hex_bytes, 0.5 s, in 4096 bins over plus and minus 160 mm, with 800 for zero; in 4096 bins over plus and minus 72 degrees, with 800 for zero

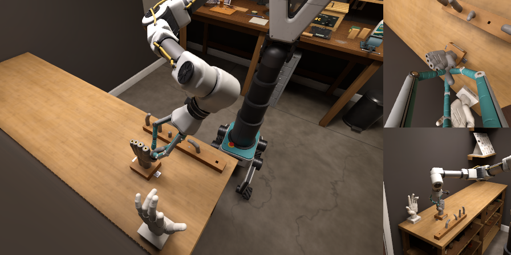R -97 490 321, -58 81 -6, 70 46 -55, 13, tips 0 -10 199, 11 8 199, -13 8 199. Base. Camera 653, 3 76 65, 100 -3 0

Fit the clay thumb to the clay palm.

83082C8497E97F780DFFF800800800800800800800800800800800800
